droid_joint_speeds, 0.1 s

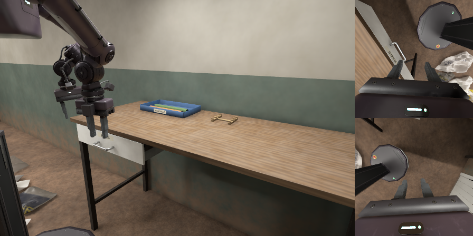R joints 62 49 -105 115 -60 -31 90, 315 -161 951, 3 5 -100, 86 -52 0, 36. L joints 52 39 -109 125 -75 -54 95, 197 142 949, 8 7 -99, -98 -16 -9, 60. Torso joints 945. Base. Camera 374 -869 1202, 28 92 -28, 96 -29 0

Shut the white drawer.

done
